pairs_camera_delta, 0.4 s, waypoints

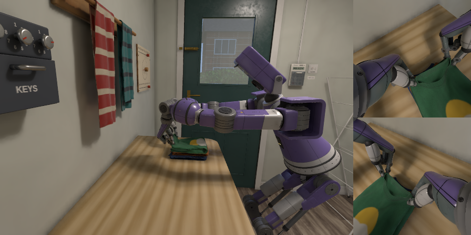R -10 120 1171, 52 84 -17, -85 49 -17, 0, tips 15 37 125, 17 51 126, 6 45 63, -10 43 56. L -29 142 1045, 53 79 31, 84 -45 -29, 0, tips 14 -41 126, 16 -54 126, 7 -45 63, -10 -43 56. Base. Camera 449, 2 -98 -21

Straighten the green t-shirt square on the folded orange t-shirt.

R: position x=+2 y=+5 z=+1 rotation rx=+2.3 ry=+0.7 rz=-0.3 thumb thumb_x=+1 thumb_y=+15 thumb_z=-5 index index_x=+2 index_y=-13 index_z=-5 middle middle_x=+0 middle_y=+0 middle_z=+1 ring ring_x=+0 ring_y=+0 ring_z=+0 | L: position x=+2 y=+5 z=+1 rotation rx=-1.3 ry=-0.3 rz=-0.2 grip=+1 thumb thumb_x=+2 thumb_y=-17 thumb_z=-6 index index_x=+3 index_y=+16 index_z=-6 middle middle_x=+0 middle_y=+0 middle_z=+0 ring ring_x=+0 ring_y=+0 ring_z=+0
